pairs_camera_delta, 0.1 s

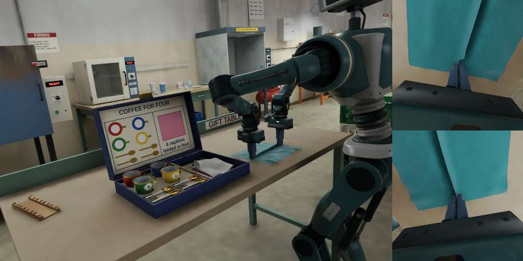R 411 58 1401, 4 98 20, -69 -11 71, 2. L 249 111 1256, 14 95 29, 69 12 -71, 2. Base. Camera 449, -10 -97 -24

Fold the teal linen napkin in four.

R: position x=-1 y=-7 z=-2 rotation rx=+0.1 ry=+0.0 rz=+0.0 grip=+2 | L: position x=-1 y=-6 z=-1 grip=+3 | base forward=+0 left=+0 turn_left=+0.0
